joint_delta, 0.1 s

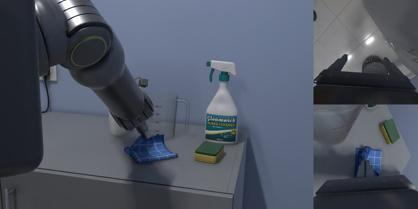R joints 37 39 55 4 -114 58, 501 -586 51, -39 -37 -84, -88 -11 46, 3. L joints 46 10 65 12 -110 7, 641 234 55, 0 0 -100, 0 -100 0, 110. Torso joints 754. Camera -566 -14 461, 84 -48 -25, -49 -87 1

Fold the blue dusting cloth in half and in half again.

R566481351455530471498
